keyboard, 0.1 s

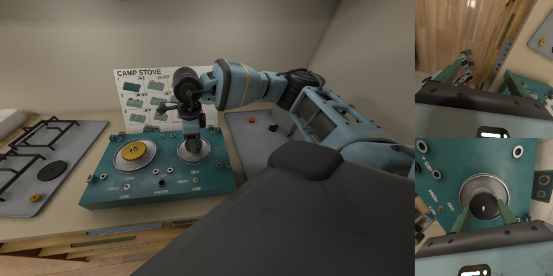R -50 365 332, 0 100 -1, -11 1 99, 58. L -427 253 -54, 0 100 0, -21 0 98, 96. Base. Head -36 46. Camera 474, 0 72 70, 100 0 0

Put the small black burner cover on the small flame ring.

R> x10
